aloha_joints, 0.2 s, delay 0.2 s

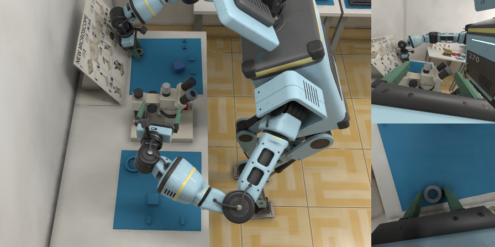R joints 105 26 -107 43 -76 84 -165, 586 -320 20, -30 0 -95, 0 100 0, 54. L joints 67 56 -37 101 -32 72 -75, 451 187 307, -17 -98 -8, -98 17 0, 110. Torso joints 411. Base. Camera 370 1084 1585, 0 -55 -84, -100 -1 1
[1.173, 0.981, -0.650, 1.760, -0.565, 1.252, -1.314, 1.00, 1.825, 0.454, -1.867, 0.744, -1.322, 1.469, -2.875, 0.49, 0.411, 0.000, 0.000, 0.000]

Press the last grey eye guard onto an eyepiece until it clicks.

[1.173, 0.981, -0.650, 1.760, -0.565, 1.252, -1.314, 1.00, 1.823, 0.451, -1.866, 0.734, -1.319, 1.473, -2.882, 0.27, 0.411, 0.000, 0.000, 0.000]
